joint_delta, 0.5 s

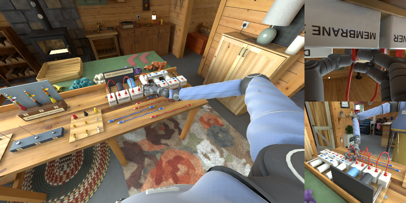R joints 70 51 -106 97 20 -19 -10, 958 -195 100, 86 44 -27, -45 89 3, 3, tips 0 -17 158, 15 13 158, -15 5 159. Torso joints 756. Base. Head -16 46. Camera 121 -16 761, 67 -19 -71, -28 -96 0

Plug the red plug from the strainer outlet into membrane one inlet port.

R499505501509506497493523t500491501i500511502m500520500 B500500500
